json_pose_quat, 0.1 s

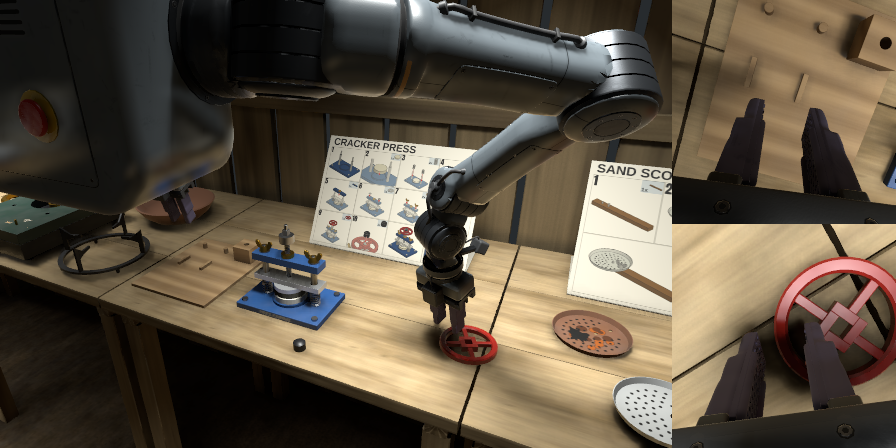R 405 -345 38, 22 -10 -97, -40 -92 0, 32. L 402 286 153, 30 3 -95, 11 -99 0, 31. Base. Camera -368 -486 595, 82 40 -42, 43 -90 -2
{"right": {"position": [0.405, -0.345, 0.038], "rotation": [0.024, 0.972, -0.201, 0.121], "gripper": 0.032}, "left": {"position": [0.402, 0.286, 0.153], "rotation": [0.008, -0.987, -0.056, -0.151], "gripper": 0.031}, "base": [0.000, 0.000, 0.000]}

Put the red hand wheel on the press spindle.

{"right": {"gripper": 0.022}}
